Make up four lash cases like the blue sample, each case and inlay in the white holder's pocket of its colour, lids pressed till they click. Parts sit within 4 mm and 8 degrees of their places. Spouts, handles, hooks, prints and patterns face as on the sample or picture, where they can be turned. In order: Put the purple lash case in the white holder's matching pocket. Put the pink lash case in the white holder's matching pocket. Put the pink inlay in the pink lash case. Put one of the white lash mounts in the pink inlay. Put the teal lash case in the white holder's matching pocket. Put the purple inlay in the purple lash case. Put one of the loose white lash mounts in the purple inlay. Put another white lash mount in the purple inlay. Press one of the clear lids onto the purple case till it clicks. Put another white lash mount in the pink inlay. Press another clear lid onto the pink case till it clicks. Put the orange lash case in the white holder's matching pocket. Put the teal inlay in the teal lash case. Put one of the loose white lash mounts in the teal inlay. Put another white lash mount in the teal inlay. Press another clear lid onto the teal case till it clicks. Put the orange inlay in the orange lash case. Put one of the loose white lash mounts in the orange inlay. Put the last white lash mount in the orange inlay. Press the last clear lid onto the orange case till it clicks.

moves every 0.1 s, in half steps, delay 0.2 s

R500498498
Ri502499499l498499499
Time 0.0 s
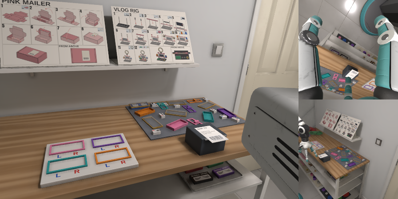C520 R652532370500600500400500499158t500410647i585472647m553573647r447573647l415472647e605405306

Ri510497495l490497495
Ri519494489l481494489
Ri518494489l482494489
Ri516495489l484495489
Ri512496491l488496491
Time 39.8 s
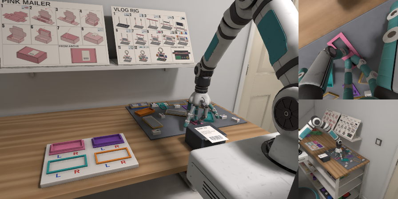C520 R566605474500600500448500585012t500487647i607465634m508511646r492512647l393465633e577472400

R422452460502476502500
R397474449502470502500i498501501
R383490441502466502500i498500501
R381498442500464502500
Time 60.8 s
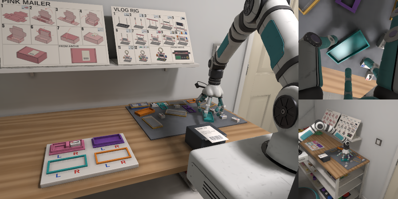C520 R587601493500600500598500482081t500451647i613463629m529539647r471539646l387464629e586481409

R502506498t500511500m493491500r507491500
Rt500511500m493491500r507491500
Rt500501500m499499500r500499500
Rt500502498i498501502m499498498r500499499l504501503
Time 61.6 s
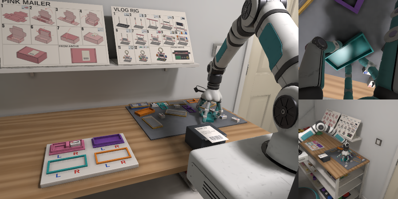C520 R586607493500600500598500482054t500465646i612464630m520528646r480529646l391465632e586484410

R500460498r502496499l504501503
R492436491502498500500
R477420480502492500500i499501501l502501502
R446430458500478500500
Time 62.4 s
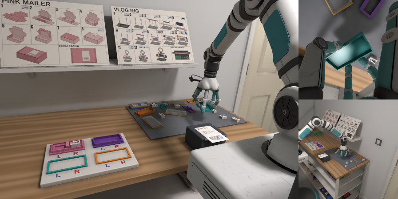C520 R575589485499600501600501497053t500466647i606466635m520528647r480528647l398467638e581471399

R397498422500458502500
R397498422500458502500l501500500
R399498422502458502500
R397498422502456502500
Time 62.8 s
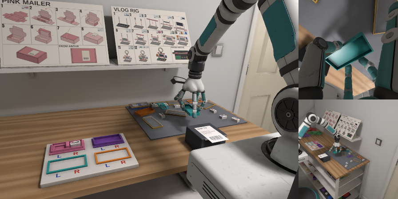C520 R552588469499600502596501529053t500466647i606466635m520528647r480528647l397467637e573464389

R397498422500456502500
R398498424500458502500
R398498424500458502500
R398498424502456502500
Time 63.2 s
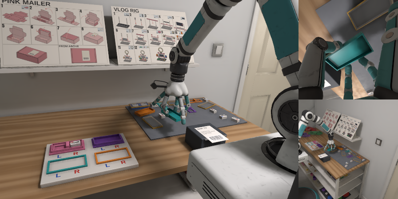C520 R530588452498600503581500559053t500466647i606466635m520528647r480528647l399467638e565460380

R400498423502456502500
R400498423502458502500
R398498424500458502500
R397498422500458500500
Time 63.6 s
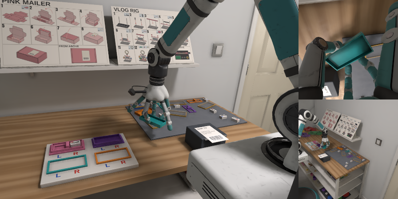C520 R507588436497600504558499581053t500466647i606466635m520528647r480528647l399467638e558459373

R399498422502458500500
R398498424502456502500
R398498424502456502500m499495498r501496499
R400498423502458502500
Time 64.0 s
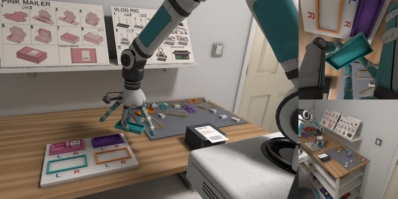C520 R484588419497600504530497595053t500466647i606466635m520528647r480528647l399467638e549461368

R400498423502458502500
R400498423502456502500
R400502423502456500500
R404516427502460500500
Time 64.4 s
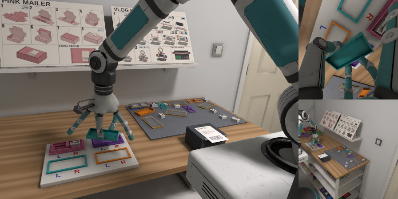C520 R462588403495600505498495600053t500466647i606466635m520528647r480528647l399467638e538465363

R414532435502466502500
R446544458502478502500
R480546482500490502500
R499530496
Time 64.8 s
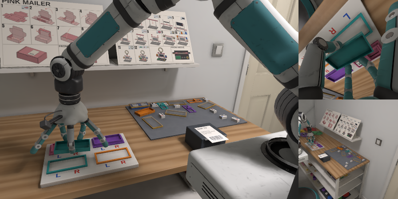C520 R441592388495600506468493595053t500466647i606466635m520528647r480528647l399467638e526474358

hold
hold
hold
hold
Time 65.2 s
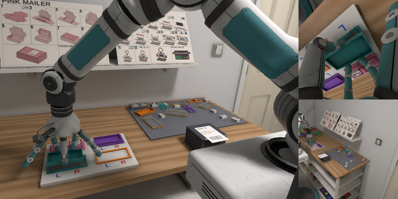C520 R437599385494600505464493593053t500466647i606466635m520528647r480528647l399467638e522478358

hold
R504498501
hold
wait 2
R504508499
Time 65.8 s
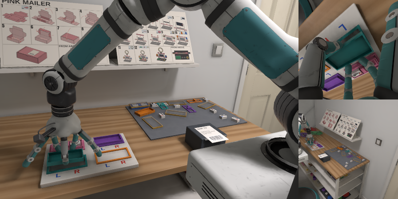C520 R438599386494600505464493593053t500466647i606466635m520528647r480528647l399467638e522477358

R504516499500500498500
R504516499m500496499r500496499
R502510500
R506504501
R509500502
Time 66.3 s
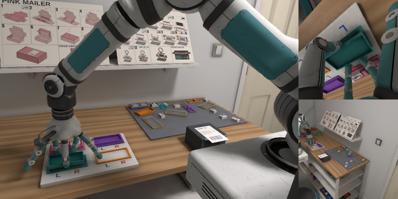C520 R438602386495600505464493593053t500466647i606466635m520528647r480528647l399467638e521479358

R506500501502500498500
R502502498503500493500
R503502493503500493500
R502498491499500496500
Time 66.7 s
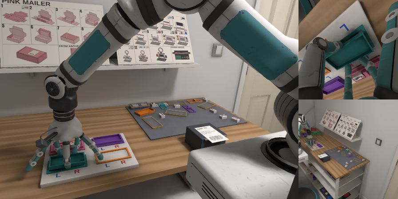C520 R439603386495600506464493593053t500466647i606466635m520528647r480528647l399467638e520479359

R503498495491500498500
R502502502485500495500
R500502502
hold
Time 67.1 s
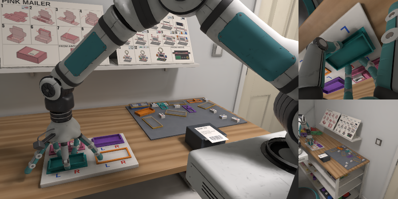C520 R439604385499600504464496593053t500466647i606466635m520528647r480529647l399467638e519481359

hold
hold
Rt500504499m500496500r501496500
Rt500501500m500499500r500499500
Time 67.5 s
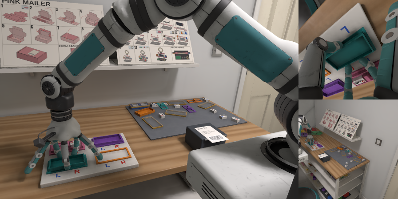C520 R438604385501600499464501593053t500466647i606466635m520528647r480528647l399467638e518483360

Rt500499500m500501500r500501500
Rm501501500
Rt500499500r499501500
R504498499t500499500m501501500
Rt500497500m503503500r497502500
Rt500496500m504504500r497503500
Rr497503500
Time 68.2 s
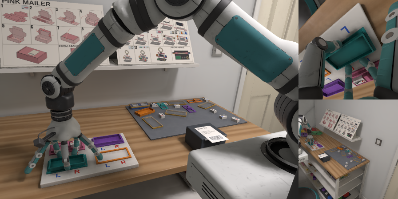C520 R438604385501600499464501593056t500464647i606466635m520530647r479530647l399467638e518483360

Rm503503500
hold
hold
Rm500499500
Rm498498500
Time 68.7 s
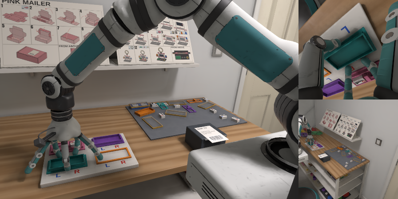C520 R439604385501600499464501593065t500460647i606466635m525534647r476533647l399467638e518483360

hold
R502494500t500504500i507497494r502498500l489496491
R502480500t500507500m500499500r504495500
R504464501500502500500t500510500r505492500
R520452518500512502500t500511500m501500500r506491500l496499497
R541450538503526503500t500511500i501500499r507490500
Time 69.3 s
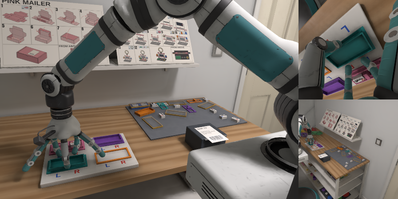C520 R438602386501600499464501593058t500466647i611464631m524532647r478530647l390464631e519482360

R563464562506544507500t500511499r507490499
R579482581506556511500t500507499r507490499
R587492590505560513500t500505500r504495500
R587496590505562513500t500501500m499499500r502498500
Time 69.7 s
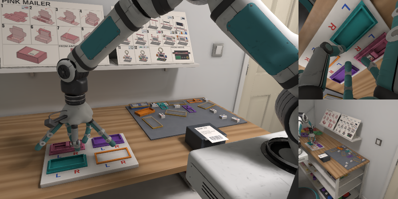C520 R448594396497600502488497599041t500479647i613463629m524532647r486519647l387463629e526474362

R586498588505562513500t500504498i498501502m497496499r501498498l502501502
R586498588503562514500t500501500i501500500m498499500r501498500l500501500
R587498590501560514500m497497500l500500499
R587498590501560516500m496495500l499499499
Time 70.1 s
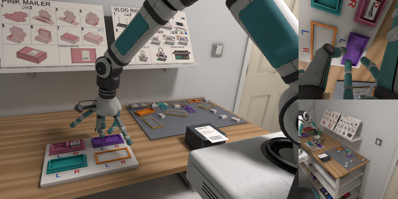C520 R466593415489599508534496594033t500483646i612464630m523531647r489514646l388464630e538467367

R587498590499560516500m494492500l499499499
R586498588498560519500m494491500
R585498590498560519500m493490500
R587498590496560519500m493490500
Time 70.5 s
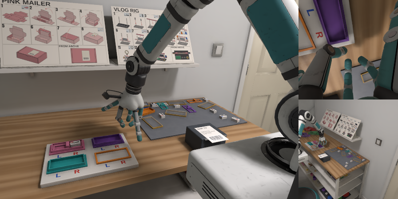C520 R484593435482597514572503570028t500483647i612464630m518525647r490514647l387463628e548463373

R587498590494558522500t500503499i500500499m499499499r502498499l499500499
R586498588494558522500t500504498i498501502m500500498r502498498l501500501
R586500588492558522500t500500499i502499498m498497500r500501500l497499497
R586500588492556522500t500498501
